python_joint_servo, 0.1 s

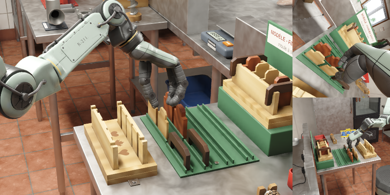R joints -35 31 76 -36 -85 26, 675 271 109, -1 -35 -94, 100 -3 0, 23, tips 20 35 149, 27 77 150, 5 77 150, -16 78 145. Torso joints 765. Base. Camera 237 -780 694, 31 84 -45, 94 -35 0
arm.servo_j([-0.617, 0.547, 1.325, -0.625, -1.492, 0.455])
arm.gripper.move(0.023)
arm.move_thumb(0.020, 0.035, 0.149)
arm.move_index(0.027, 0.077, 0.150)
arm.move_middle(0.005, 0.077, 0.150)
arm.move_ring(-0.016, 0.078, 0.145)
torso.move(0.765)
base.move(0.000, 0.000, 0.000)

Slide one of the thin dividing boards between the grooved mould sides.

arm.servo_j([-0.616, 0.541, 1.290, -0.627, -1.457, 0.479])
arm.gripper.move(0.012)
arm.move_thumb(0.020, 0.040, 0.149)
arm.move_index(0.027, 0.071, 0.150)
arm.move_middle(0.005, 0.072, 0.150)
arm.move_ring(-0.016, 0.074, 0.145)
